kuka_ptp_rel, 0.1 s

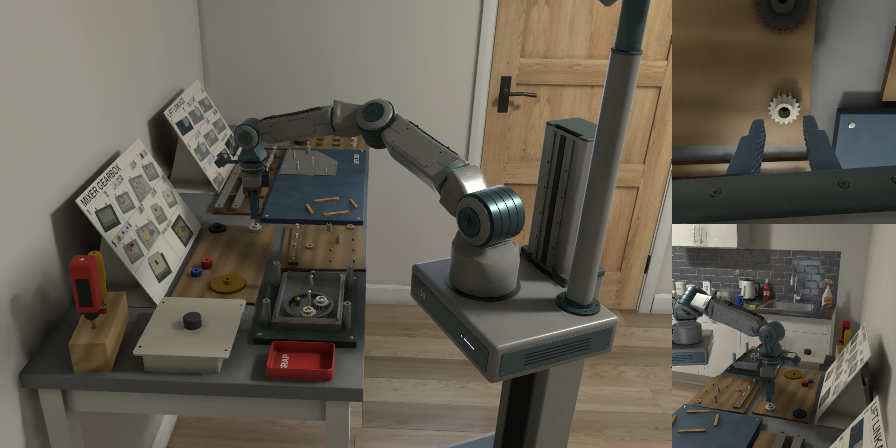R joints -101 -70 -125 55 -53 76 -16, 425 -574 69, -1 1 -100, -33 -95 0, 35. Torso joints 559. Base. Camera 823 1069 842, -33 -84 -44, -93 36 1

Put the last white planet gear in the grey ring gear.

PTP_REL {A1 0.10, A2 0.01, A3 0.00, A4 0.11, A5 -0.01, A6 -0.06, A7 -0.01}
